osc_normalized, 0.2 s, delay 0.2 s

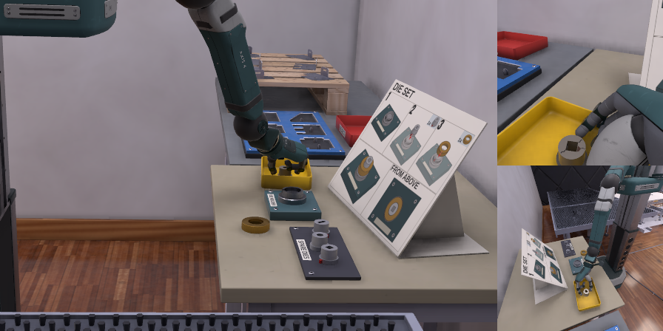R 536 483 26, -3 63 -78, 100 5 0, 27, tips 15 18 124, 15 76 125, 6 43 74. Camera 252 -1343 600, 10 95 -29, 99 -9 4

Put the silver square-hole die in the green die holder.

[-0.003, -0.050, 0.203, -0.036, -0.014, 0.012, 0.36, 0.000, 0.016, 0.000, 0.000, -0.014, 0.000, 0.000, 0.000, 0.000]
